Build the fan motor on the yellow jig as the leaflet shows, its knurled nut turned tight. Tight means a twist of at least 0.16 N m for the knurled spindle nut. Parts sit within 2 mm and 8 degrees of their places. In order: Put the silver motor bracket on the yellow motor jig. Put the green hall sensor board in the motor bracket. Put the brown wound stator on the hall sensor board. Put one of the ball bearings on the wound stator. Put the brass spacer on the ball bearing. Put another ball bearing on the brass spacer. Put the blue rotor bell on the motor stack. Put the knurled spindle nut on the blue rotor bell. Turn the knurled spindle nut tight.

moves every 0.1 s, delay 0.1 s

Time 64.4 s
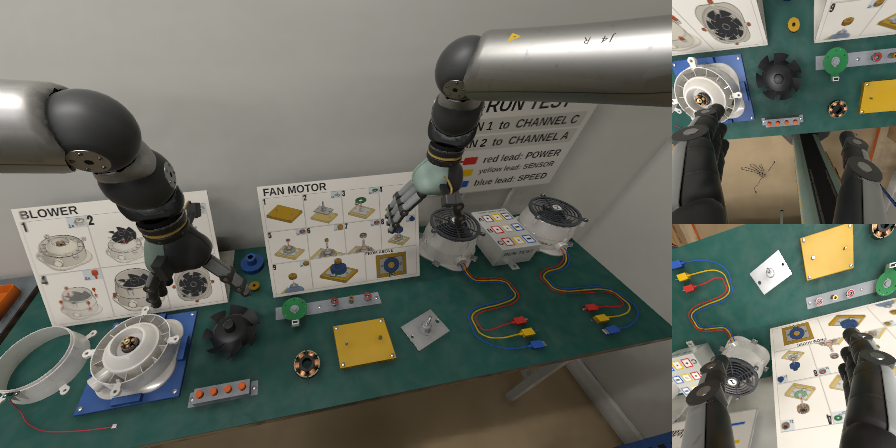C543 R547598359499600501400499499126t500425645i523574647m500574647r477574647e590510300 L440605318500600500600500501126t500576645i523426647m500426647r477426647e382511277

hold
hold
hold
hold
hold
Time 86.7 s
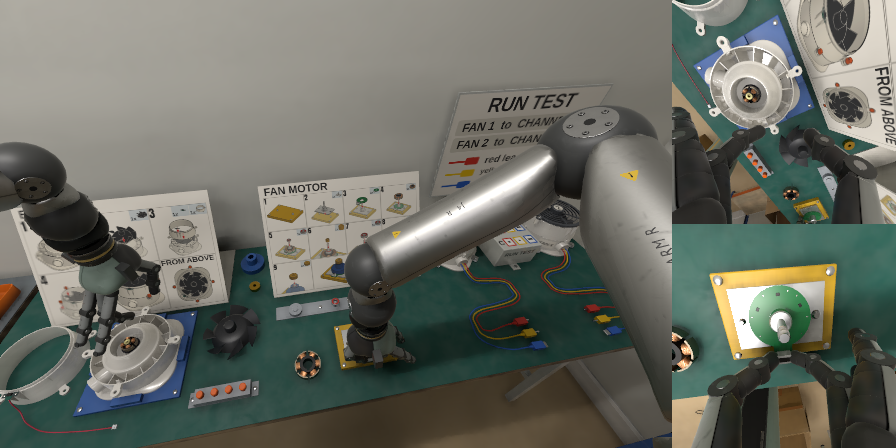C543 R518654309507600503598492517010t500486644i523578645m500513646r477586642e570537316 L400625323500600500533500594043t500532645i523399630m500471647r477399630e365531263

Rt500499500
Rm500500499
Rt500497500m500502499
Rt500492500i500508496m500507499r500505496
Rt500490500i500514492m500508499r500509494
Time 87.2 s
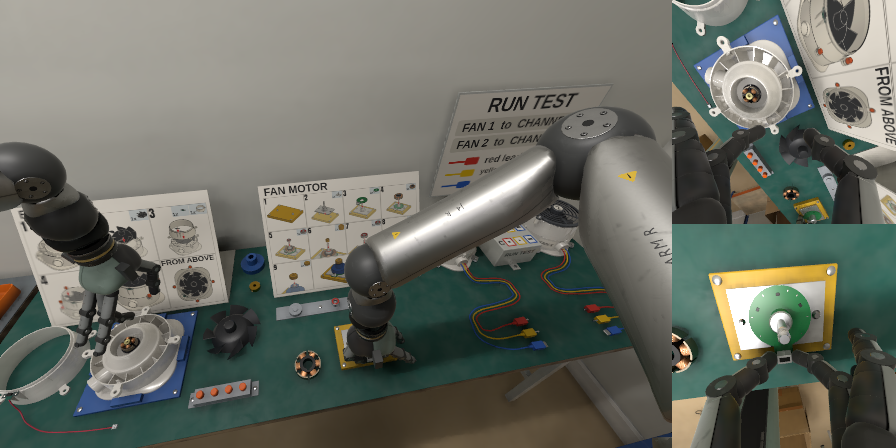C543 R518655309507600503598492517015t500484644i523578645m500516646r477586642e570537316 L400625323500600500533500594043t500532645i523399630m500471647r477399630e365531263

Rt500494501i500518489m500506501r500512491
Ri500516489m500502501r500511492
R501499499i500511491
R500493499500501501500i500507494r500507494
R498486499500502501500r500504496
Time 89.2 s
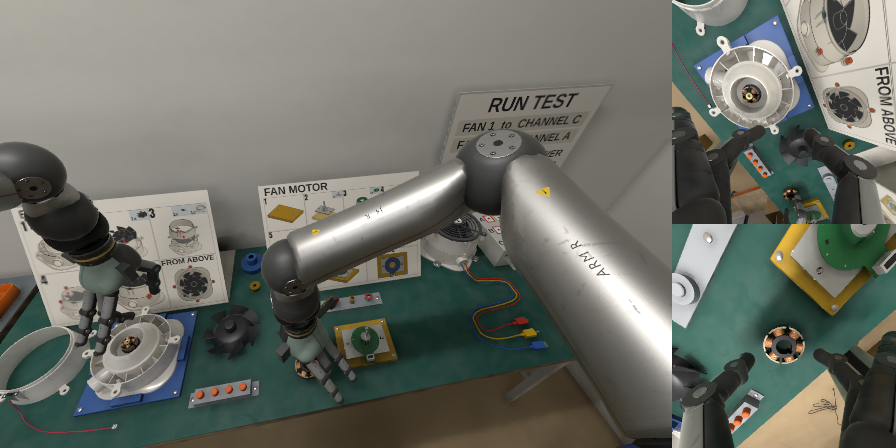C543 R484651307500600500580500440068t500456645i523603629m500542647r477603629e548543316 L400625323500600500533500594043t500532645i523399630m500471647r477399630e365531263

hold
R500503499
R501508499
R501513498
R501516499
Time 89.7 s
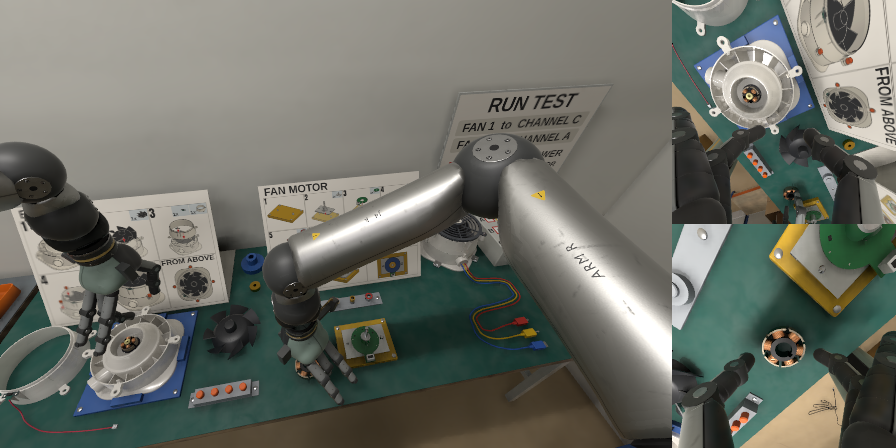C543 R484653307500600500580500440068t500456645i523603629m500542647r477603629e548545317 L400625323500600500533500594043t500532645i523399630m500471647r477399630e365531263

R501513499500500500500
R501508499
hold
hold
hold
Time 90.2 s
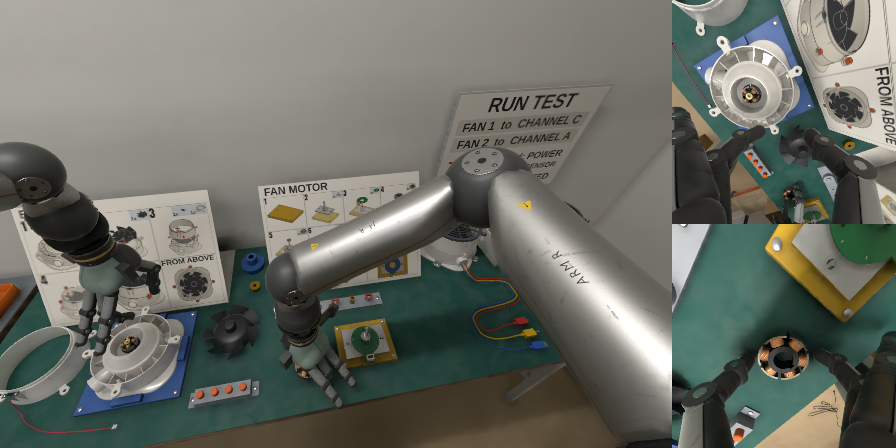C543 R484659307500600500580500440068t500456645i523603629m500542647r477603629e547549317 L400625323500600500533500594043t500532645i523399630m500471647r477399630e365531263

Rt500503500m500497500
Rt500505500m500495500
hold
Rt500505500m500495500
Rt500505500m500495500
Rt500505500m500495500
Rt500500499m500495500
Rt500506499m500491499r500499501
Rt500518496i500497502m500473493r500495504
Rt500530491i500494505m500458483r500494505
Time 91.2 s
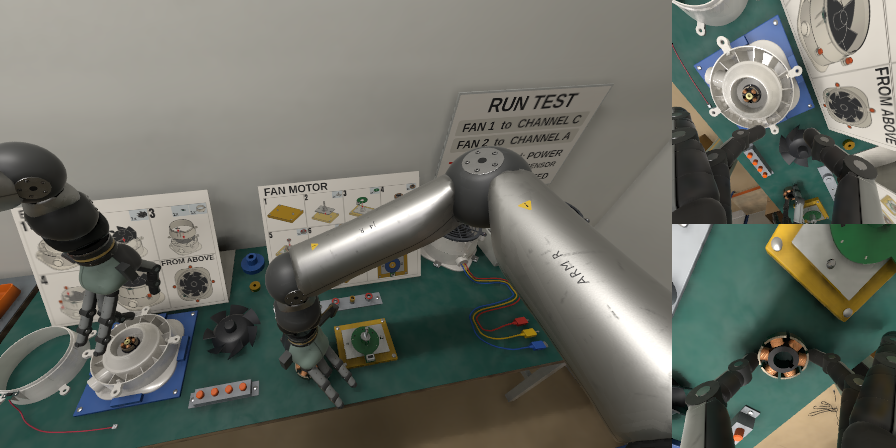C543 R484659307500600500580500440054t500462645i523603629m500534647r477602629e547549317 L400625323500600500533500594043t500532645i523399630m500471647r477399630e365531263

R501495499t500533489i500494505m500454479r500494505
R501488499t500534488i500494505m500453478r500494505
R506477501i500494505r500494505
R515465504t500533489i500493505r500493505
R525462509500499500500i500493505r500493504
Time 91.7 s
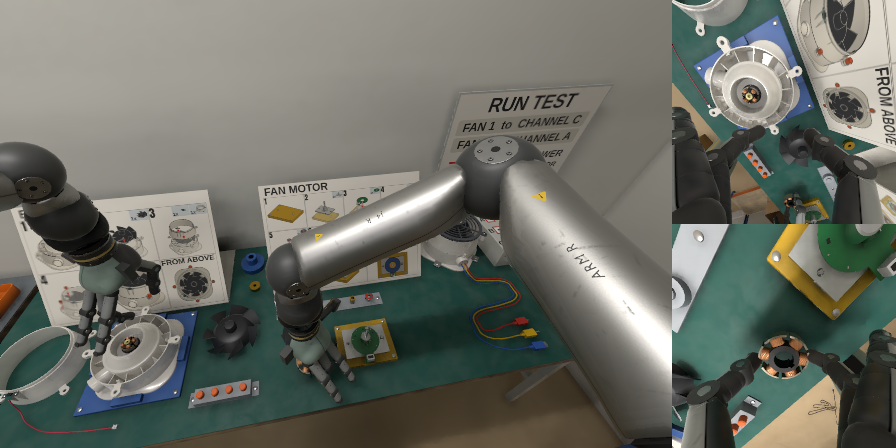C543 R486652308500600500580500440051t500465644i523594636m500533646r477594637e549545317 L400625323500600500533500594043t500532645i523399630m500471647r477399630e365531263

R537467514r500493504e538474497
R544476516499499499500i500495503r500493504e542478495
R547482517499499499500i500497502r500493504e543484493
R543489515499499499500r500493504e539490493
R537493513500499499500i500498501
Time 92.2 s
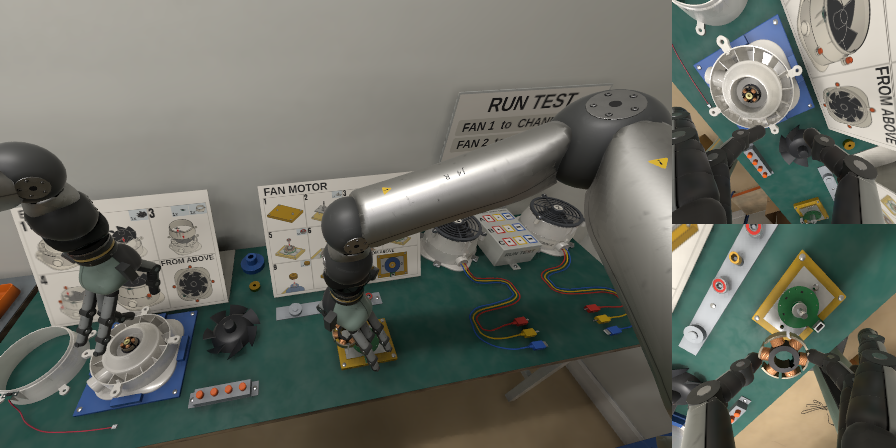C543 R507638316501600500581499442051t500465644i523587641m500533646r477583643e570533315 L400624323500600500533500594043t500532645i523399630m500471647r477399630e365531263

R527501509
R514510504
R506516501i500499501r500499500
R502519500i500498501
R501519499
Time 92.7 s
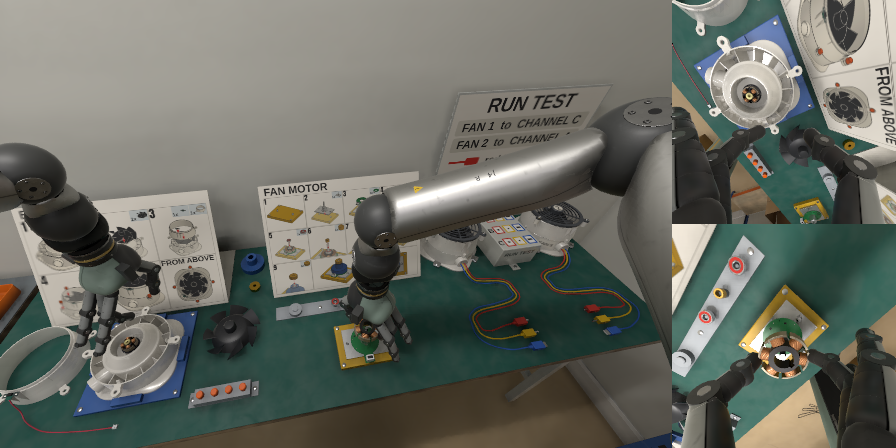C543 R517642320501600500582499443051t500465644i523585642m500533646r477579645e580534313 L400625323500600500533500594043t500532645i523399630m500471647r477399630e365531263

R501514499i500502499r500499500
R501509498i500501499
hold
Ri500501499
Ri500499500
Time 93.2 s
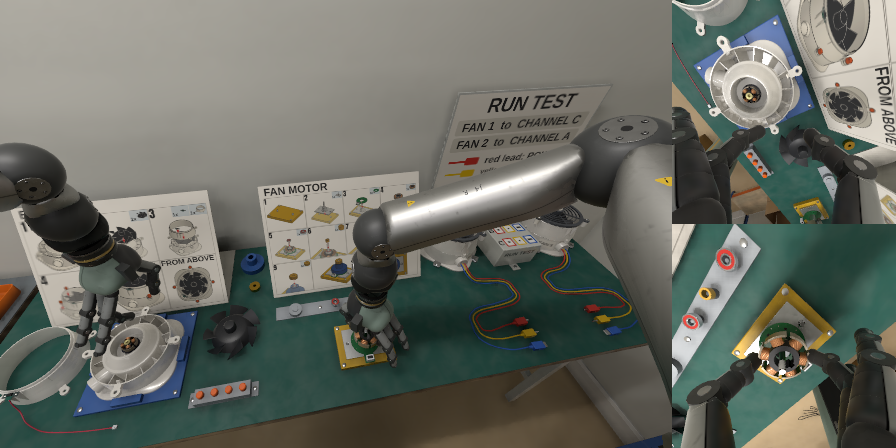C543 R517648320502600500582499443051t500465644i523584643m500533646r477578645e579539314 L400625323500600500533500594043t500532645i523399630m500471647r477399630e365531262

Ri500497501
R500499500
R500500500i500496502
R500501499500501501500i500496502
R500503499
R501505499
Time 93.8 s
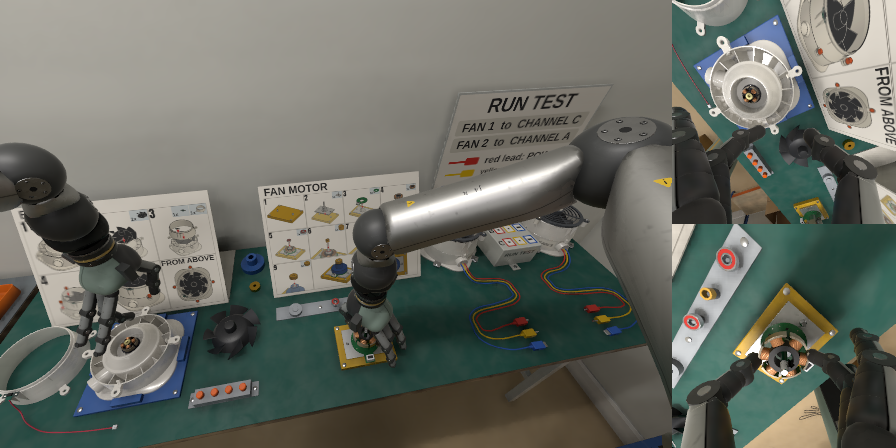C543 R516649320501600500581499442051t500465644i523579645m500533646r477578645e579539314 L400625323500600500533500594043t500532645i523399630m500471647r477399630e365531262

R501507499
R501507499
R501506499
R501505499500500500500t500517496m500473492
R501503499t500499500m500499500
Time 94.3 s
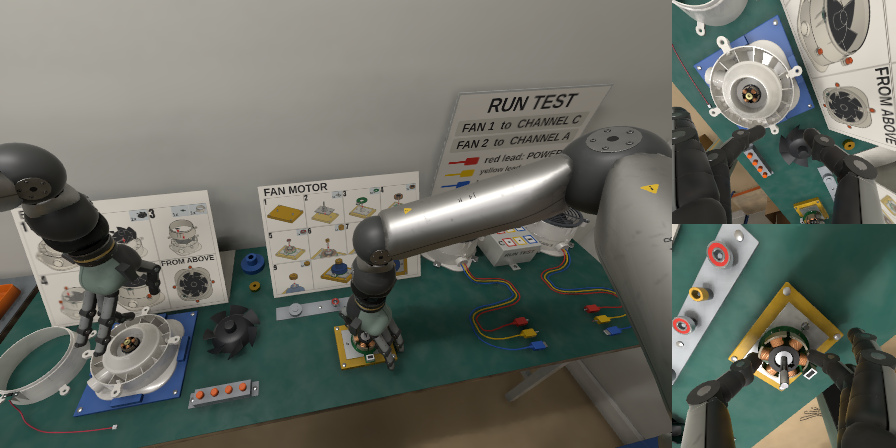C543 R516653320501600500581499442051t500465644i523578645m500533646r477578645e579542315 L400625323500600500533500594043t500532645i523399630m500471647r477399630e365531262

Rm500501500
hold
Rt500499500
Rm500499500
Rt500496500i500502499m500504500r500502499
Rt500492500i500513493m500508500r500512494
Rt500491500i500518489m500509499r500517491
Rt500495501i500519488m500505500
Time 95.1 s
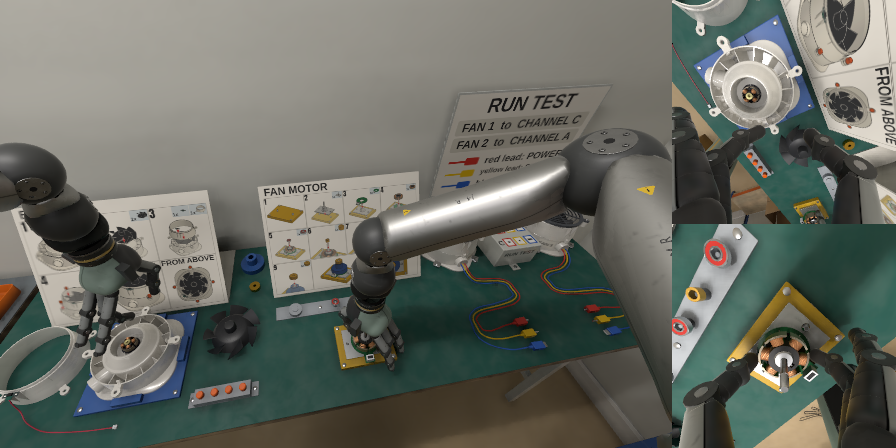C543 R516654320501600500581499442061t500460644i523580644m500539647r477580644e578543315 L400625323500600500533500594043t500532645i523399630m500471647r477399630e365531263

R501496500i500513491m500501500r500513491
R501490502t500501500i500508493r500508493
R503486512500501500500t500498500i500505496m500496500r500508493
R506484527500502500500t500501500m500493500e503487497
R508488539500503501500t500504500m500490500
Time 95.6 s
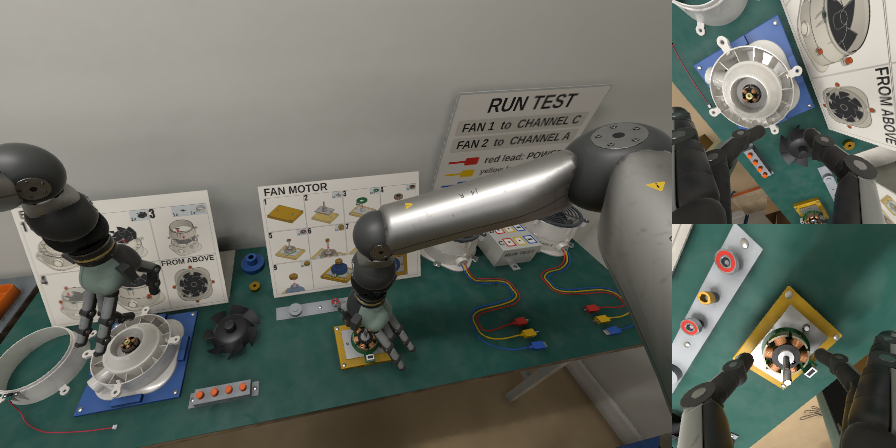C543 R517650323501600500581499441070t500455645i523599632m500543647r477599632e579541315 L400625323500600500533500594043t500532645i523399630m500471647r477399630e365531263

R509495546500503501500t500509500m500489500
R509501544501503500500t500511500m500488500
R507505537501502500500t500512500m500495500
R505506525501502500500t500512500m500495500
R504507513t500503500i500501499m500494499
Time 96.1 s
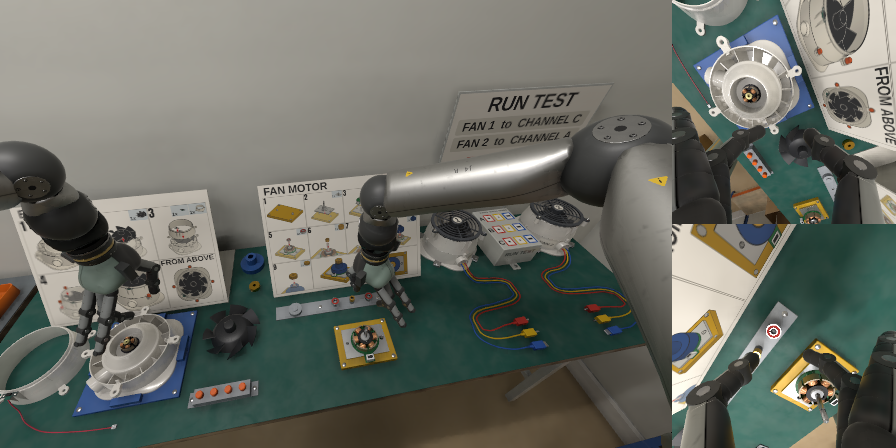C543 R520648346500600500578500438048t500463645i523601630m500529647r477602629e577539315 L400624323500600500533500594043t500532645i523399630m500471647r477399630e365531262

R503505505t500512497i500499501m500478494r500496504
Rt500502500i500501499m500498500r500501500
Rt500503499m500499500
Rt500500501i500502498m500509503r500501499
Rr500501499
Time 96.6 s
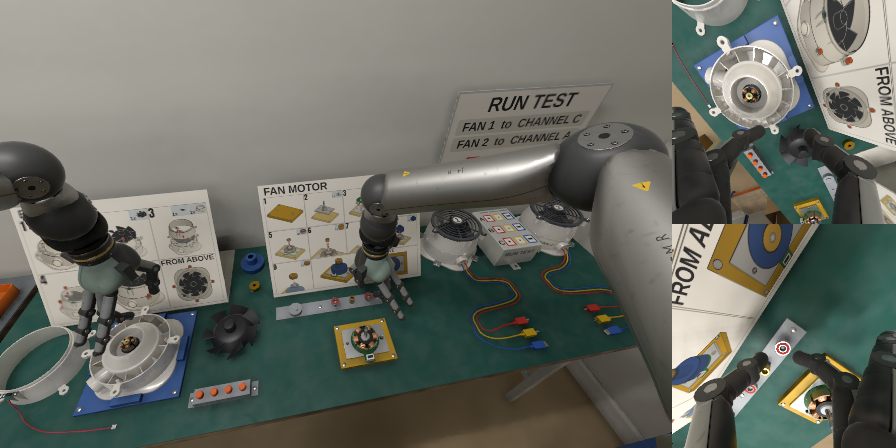C543 R521650350500600500577500437030t500472644i523601631m500520645r477602630e576541315 L400624323500600500533500594043t500532645i523399630m500471647r477399630e365531262

Ri500503497
R500500499t500501500
R500503499m500501500
R500507499
R501511499
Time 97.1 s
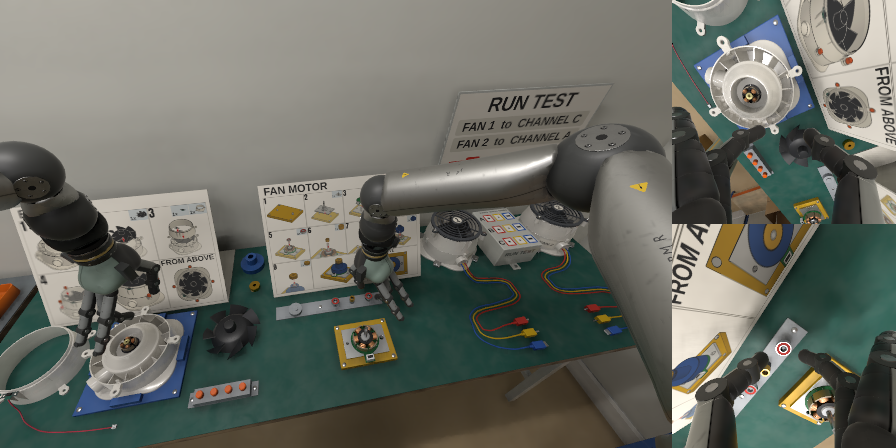C543 R521651350500600500577500437034t500473645i523600631m500524647r477601630e576542315 L400624323500600500533500594043t500532645i523399630m500471647r477399630e365531262

R501513499
R500511499500500501500
R500506499
R502503498500500500500
hold
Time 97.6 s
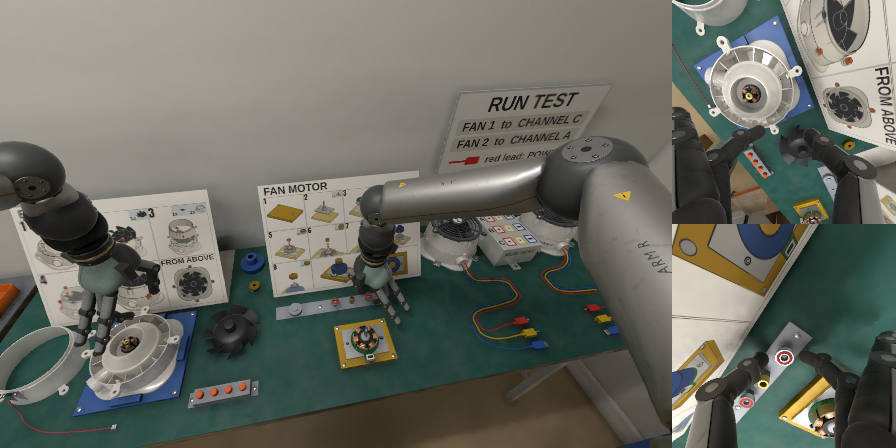C543 R521656350500600500577500437034t500473645i523600631m500525647r477601630e575545316 L400624323500600500533500594043t500532645i523399630m500471647r477399630e365531262

R501499499
hold
Rt500501500i500502498m500498500
Rt500505500m500495500
hold
Rm500495500
Rt500505500m500495500
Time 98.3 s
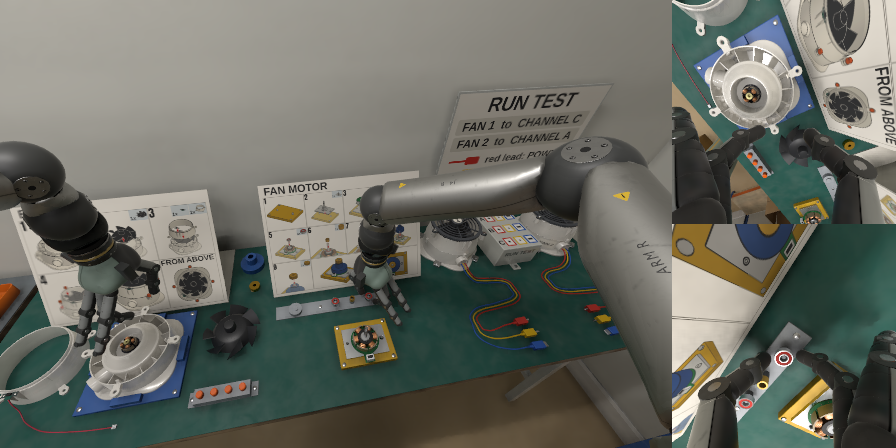C543 R521657350500600500577500437027t500477645i523600632m500521647r477601630e575545316 L400624323500600500533500594043t500532645i523399630m500471647r477399630e365531262

Rt500505500m500495500
Rm500495500
Rt500505500m500494500
Rt500502499m500496498r500501499
Rt500504498i500501499m500491496r500499500
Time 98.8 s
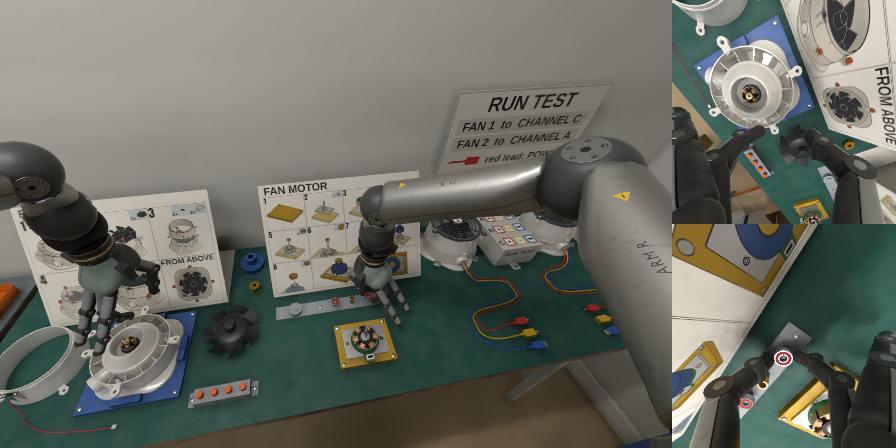C543 R521656350500600500577500437018t500481645i523600632m500517648r477601630e575545316 L400624323500600500533500594043t500532645i523399630m500471647r477399630e365531262

Rt500507497i500497502m500487494r500496504
Rt500508497i500494505r500493505
Rt500509497i500494505r500493505
R501497499i500495503r500494505
R501495499i500496502r500493504
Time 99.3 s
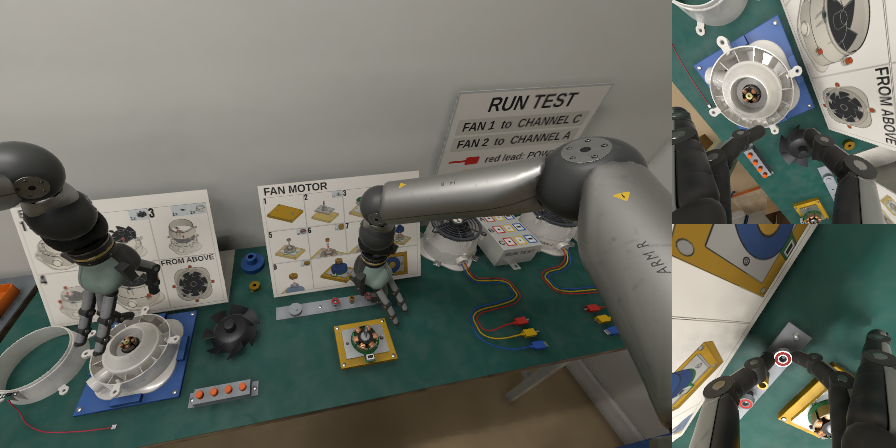C543 R521657350500600500577500437017t500481644i523593637m500515646r477594636e575545316 L400624323500600500533500594043t500532645i523399630m500471647r477399630e365531262

R501491499i500497502r500493504
R500488497i500494504r500494504
R499483488500499500500i500493504r500493504
R497479478500498500500i500496502r500494503e504484497
R496478468499498499500r500497501
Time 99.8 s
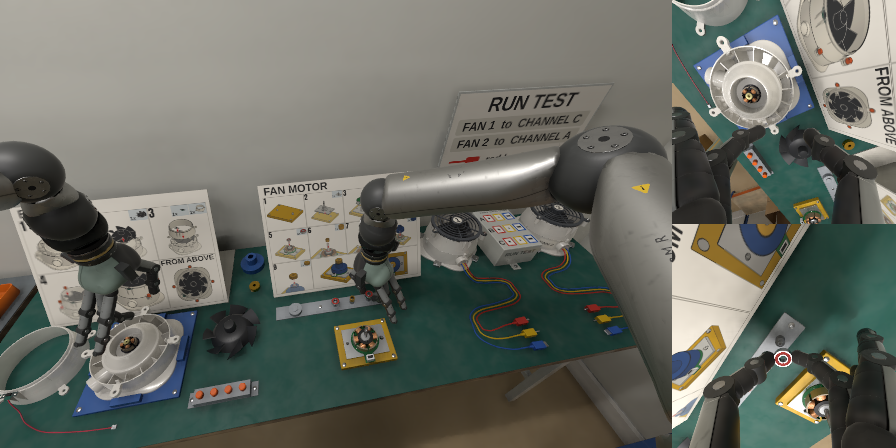C543 R520650346500600500578500437017t500481644i523584643m500515646r477584643e577542315 L400624323500600500533500594043t500532645i523399630m500471647r477399630e365531262

R495477461499497499500i500498501r500498501
R494479459499496499500i500496502r500497501
R494481461499497499500
R495486466499497500500
R497492473499498500500
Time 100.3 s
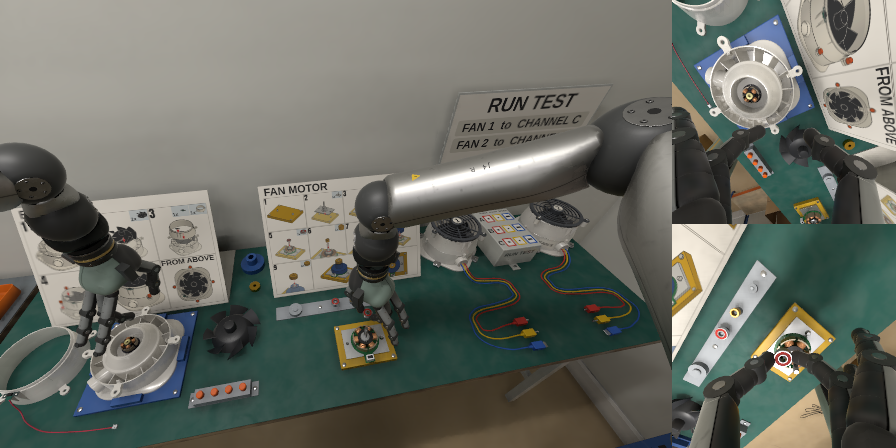C543 R517640326502600499581498442016t500481644i523581644m500515646r477578645e580534313 L400625323500600500533500594043t500532645i523399630m500471647r477399630e365531263

R498499483i500498501 L501499499
R499504492499499500500
hold
R501501498
hold
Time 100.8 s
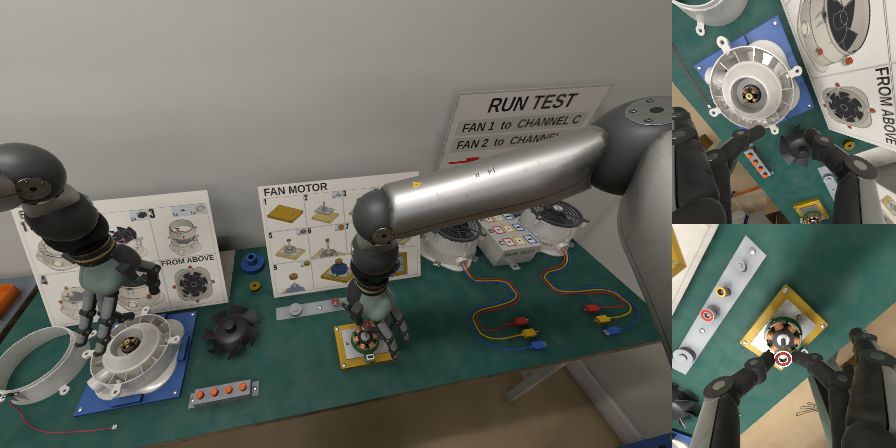C543 R516640320502600498583498444016t500481644i523579645m500515646r477578645e580534313 L400625323500600500533500594043t500532645i523399630m500471647r477399630e365531262

hold
R502502499
R502504499
R502505499
R501504499
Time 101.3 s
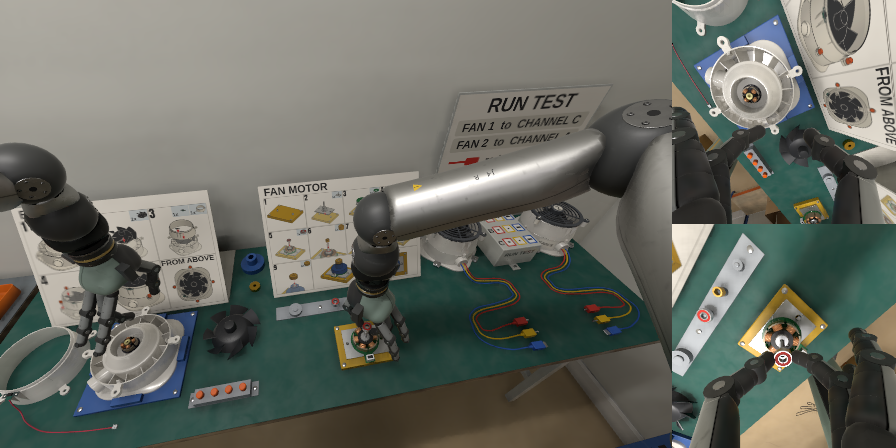C543 R517641320502600498582497444016t500481644i523579645m500515646r477578645e580535313 L400625323500600500533500594043t500532645i523399630m500471647r477399630e365531263

hold
hold
hold
R501504499
R501509499e495504502
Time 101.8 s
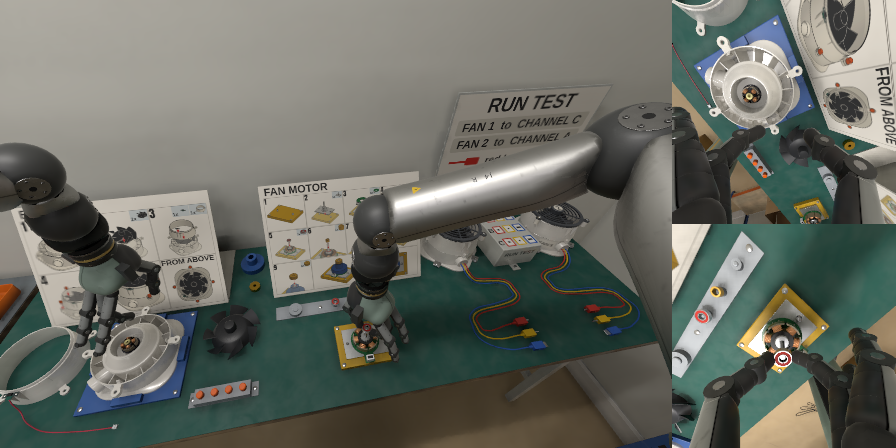C543 R517642320502600498582497444017t500481644i523579645m500515646r477578645e580535313 L400625323500600500533500594043t500532645i523399630m500471647r477399630e365531263

R501512499
R501513499
R501511499
R501508499501500500500t500506498m500491497
R501505499t500502499m500497499
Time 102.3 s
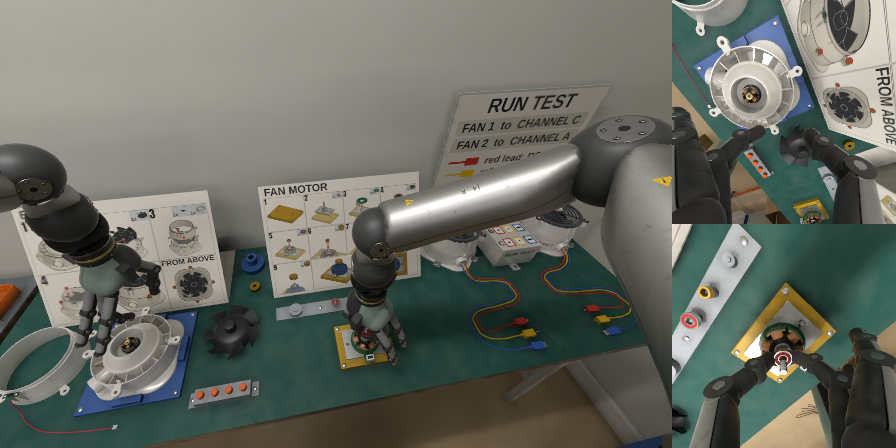C543 R517649320502600498582497443017t500481644i523579645m500515646r477578645e578539314 L400625323500600500533500594043t500532645i523399630m500471647r477399630e365532262

R501502499t500499500m500501500
hold
Rt500499500m500501500
Rt500499500m500501500
Rt500497500m500503500
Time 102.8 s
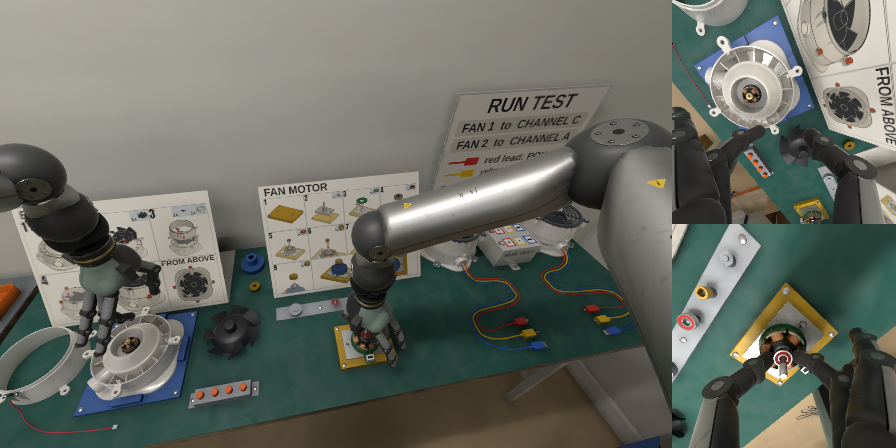C543 R517650320502600499582498443020t500479645i523579645m500517646r477578645e578540315 L400625323500600500533500594043t500532645i523399630m500471647r477399630e365532263

Rt500493500i500508496m500509500r500508496
Ri500514492m500510500r500516491
Rt500496500i500514492m500506500r500517490
R501499499i500512492r500516489
R501493499i500509493
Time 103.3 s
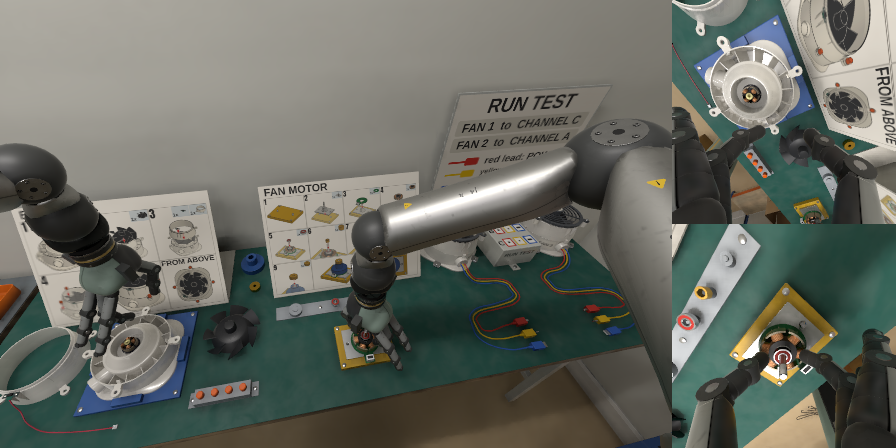C543 R517650320502600499582498443035t500473645i523592638m500526646r477592637e578540315 L400625323500600500533500594043t500532645i523399630m500471647r477399630e365532263

R501486499i500508493r500508494
R501475501i500507494
R500466503
R498468511i500506494
R496479520t500501500i500503497m500499500
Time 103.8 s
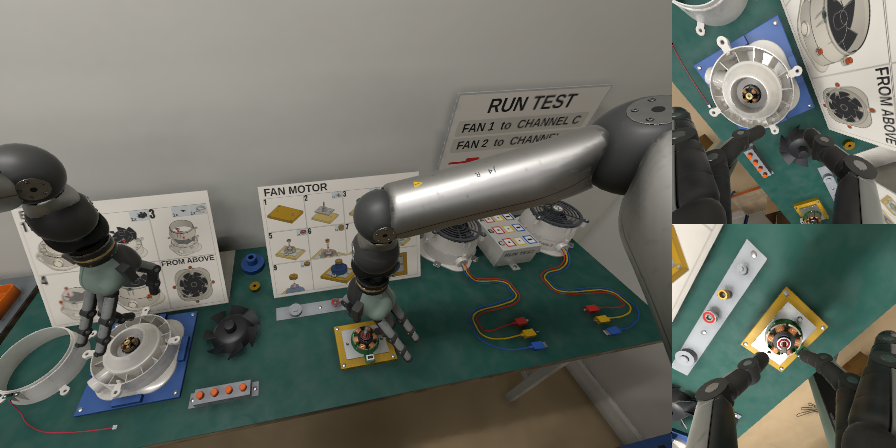C543 R516638322502600499582498444035t500473645i523600631m500526646r477603629e580534313 L400625323500600500533500594043t500532645i523399630m500471647r477399630e365532263

R494495530t500504500m500496500
R492511536501500501500t500503499i500502498m500496499e484507505
R493521538t500501500m500500501
R493524535501500501500t500502500m500498500
R495523528t500502500m500497500
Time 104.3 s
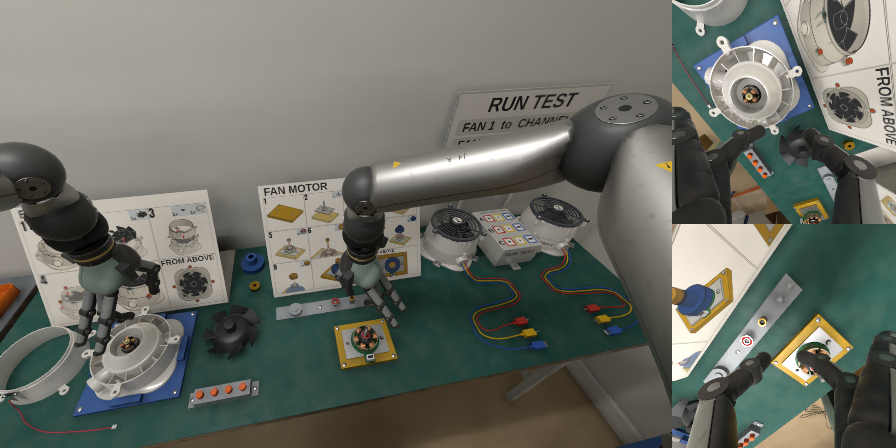C543 R512641340501600499582499443030t500476644i523600632m500523646r477602629e574533314 L400625323500600500533500594043t500532645i523399630m500471647r477399630e365531262

R497519520t500500501m500499500
R499514512t500501500m500498500
R499509505501500501500t500504499i500501499m500493498r500499501
R500504501t500501500i500503498m500499500r500500499
Rm500501500
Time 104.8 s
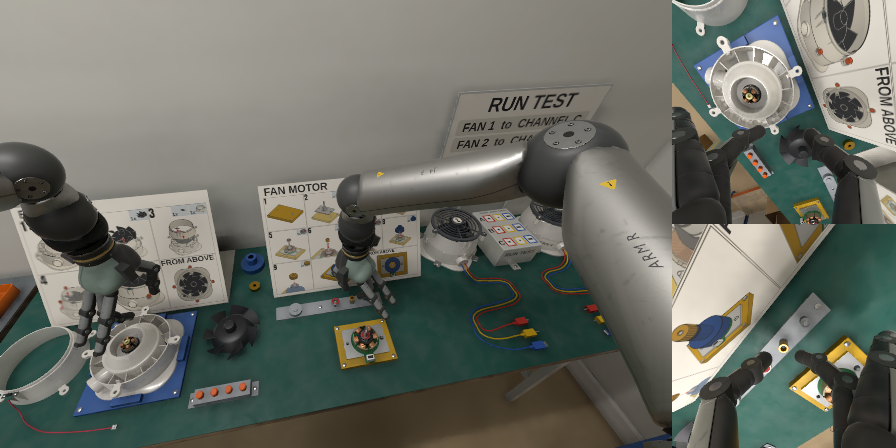C543 R510649348500600499583499443025t500477645i523599632m500520646r477602630e568541316 L400625323500600500533500594043t500532645i523399630m500471647r477399630e365531262

Ri500504496
Ri500502498r500504496
R501500499r500504496
R501503498r500504496
R501507498r500504496
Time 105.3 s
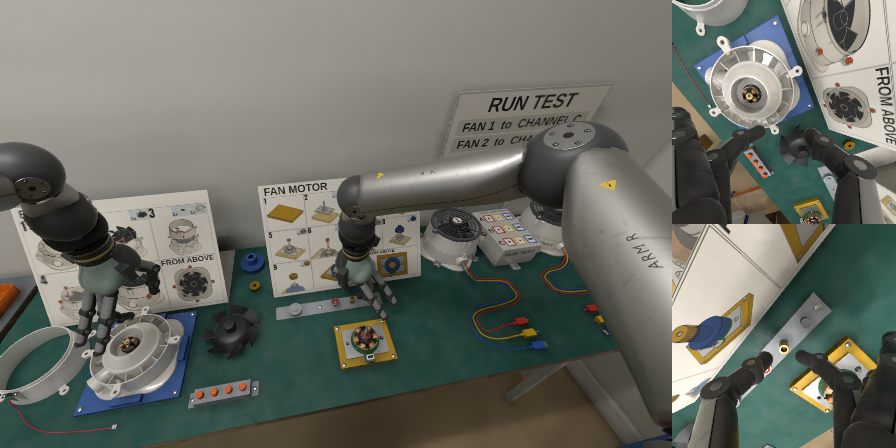C543 R510650348500600500582500443025t500478645i523602629m500521646r477599632e568541317 L400625323500600500533500594043t500532645i523399630m500471647r477399630e365531262

R500512498r500504496
R500514498r500504496
R500511498
R500506498
R501503498
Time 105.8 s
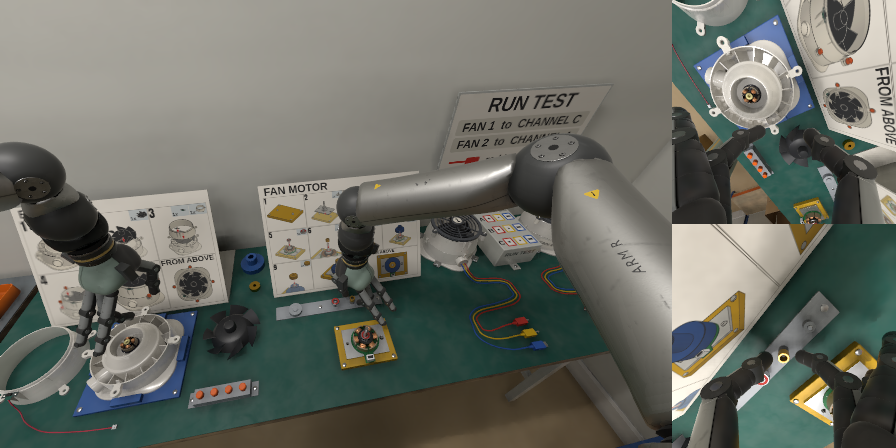C543 R510656348500600500582500443025t500478645i523603629m500521646r477599633e567545317 L400625323500600500533500594043t500532645i523399630m500471647r477399630e365531262

R501500499r500504496
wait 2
Rt500503500m500498500
Rt500505500m500496500
hold
Rt500505500m500496500
Rt500505500m500496500
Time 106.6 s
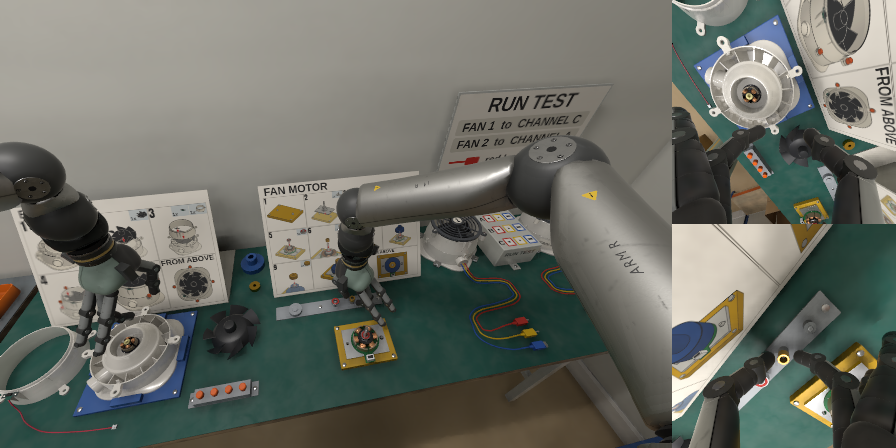C543 R510656348500600500582500443019t500481645i523603629m500518646r477598633e566546317 L400625323500600500533500594043t500532645i523399630m500471647r477399630e365531262

Rt500505500m500496500
Rt500505500m500496500
Rt500505500m500496500
Rt500501500m500499500
Rt500504498i500498502m500494497r500503497
Rt500506496i500494505m500489495r500499500
Rt500508496m500488495r500496503
R501499499t500508497i500494505m500488496r500495504
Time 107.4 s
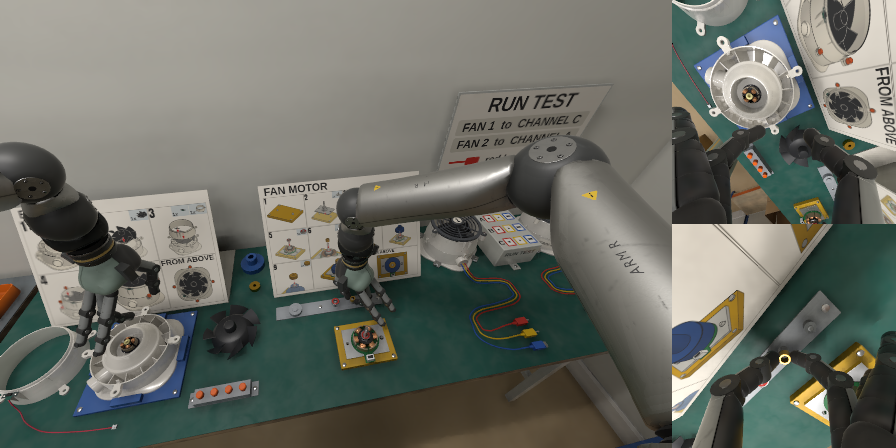C543 R510656348500600500582500443009t500487645i523601631m500513646r477597634e566546317 L400625323500600500533500594043t500532645i523399630m500471647r477399630e365531262

R501497499i500494505r500496503
R501493499i500494505
R501489499i500493505m500488495r500498501
R502486493500499500500
R504482484500496499500
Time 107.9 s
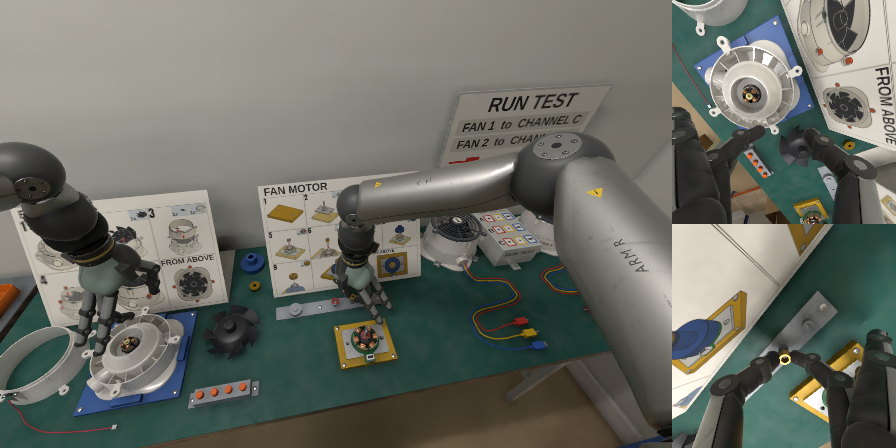C543 R510654348500600500582500443008t500487644i523592638m500513646r477590639e567544317 L400625323500600500533500594043t500532645i523399630m500471647r477399630e365531262

R507478475500493499500i500496502r500496502
R509476465499491499500
R509477461499490499500i500496502r500495503e511479494
R509480462499490498500i500495503r500495503
R509484466498491498500
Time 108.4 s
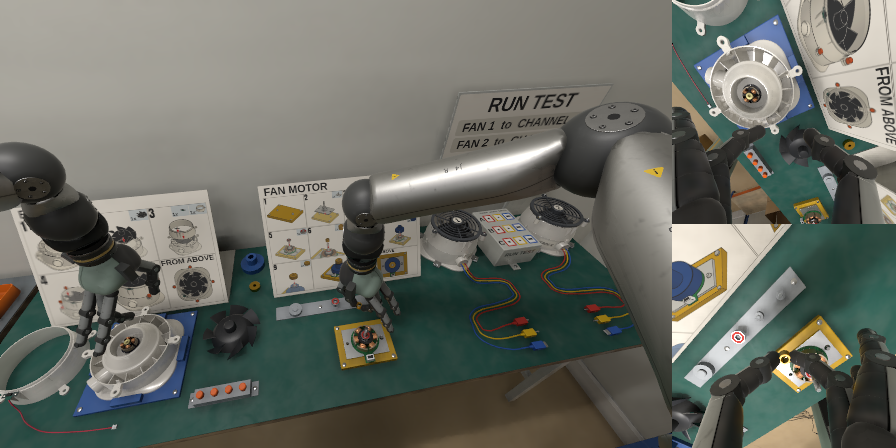C543 R513643333502600500589498455008t500487645i523586642m500513646r477585642e574534314 L400625323500600500533500594043t500532645i523399630m500471647r477399630e365531262

R508490472498492498500
R505496480499495499500
R503502490499498500500
R502504496499499500500
R501502498
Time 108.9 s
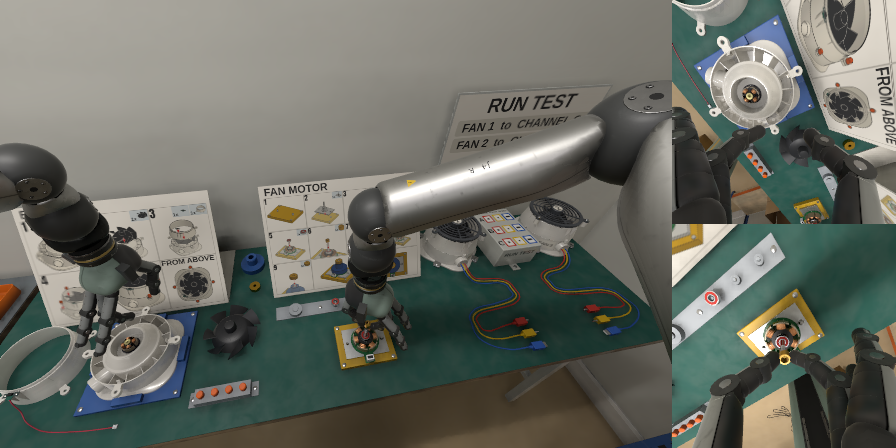C543 R516639321504600499594495466008t500487645i523582644m500513646r477582644e577530313 L400625323500600500533500594043t500532645i523399630m500471647r477399630e365531263

hold
hold
hold
R500501499
R499503500
R500505500
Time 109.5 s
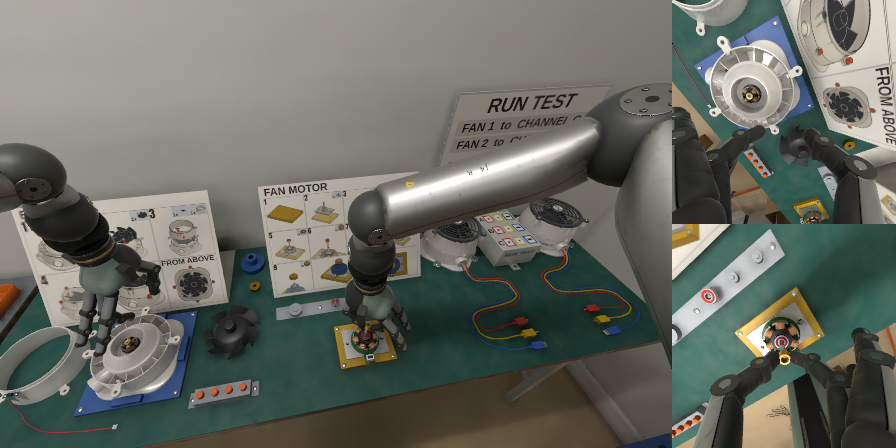C543 R516640320505600498594495466008t500487645i523582644m500513646r477582644e577531313 L400625323500600500533500594043t500532645i523399630m500471647r477399630e365532263

R501507499
R501511499
R501513499
R501512499501500500500
R501510499t500506498m500491497
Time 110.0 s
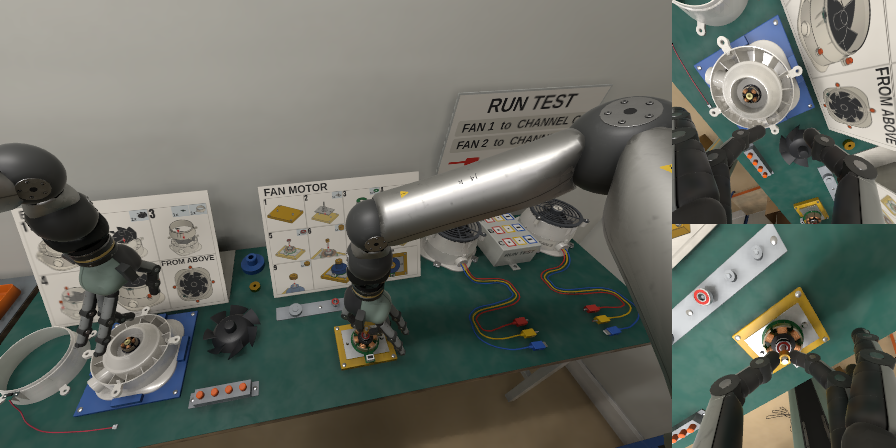C543 R516645320505600498594495466008t500487645i523582644m500513646r477582644e576535314 L400625323500600500533500594043t500532645i523399630m500471647r477399630e365531263

R501506499t500502499m500497499
R501502499t500499500m500501500
hold
Rt500499500m500501500
Rt500499500
Rt500497500m500503500
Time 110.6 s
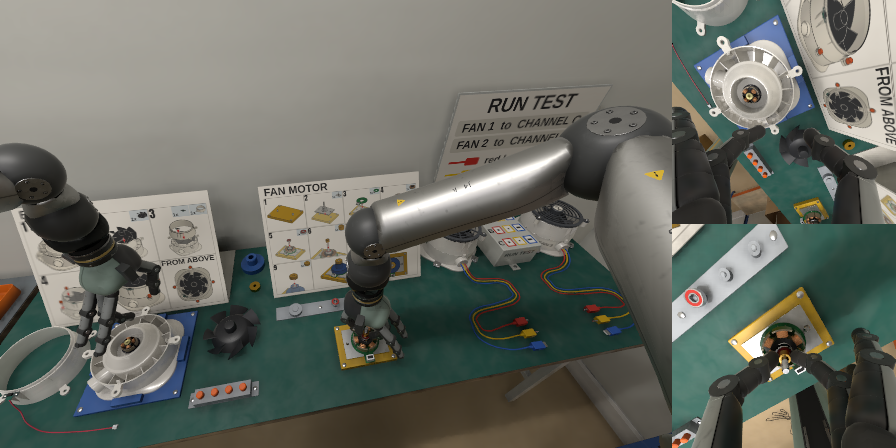C543 R516648320505600499594495466012t500486645i523582644m500515647r477582644e575537315 L400625323500600500533500594043t500532645i523399630m500471647r477399630e365531263

Rt500491500i500507496m500506500r500507496
Rt500492500i500512493m500506500r500512493
Rt500494500i500515490m500504500r500515490
Ri500513490r500513490
R501498499i500509493r500509493
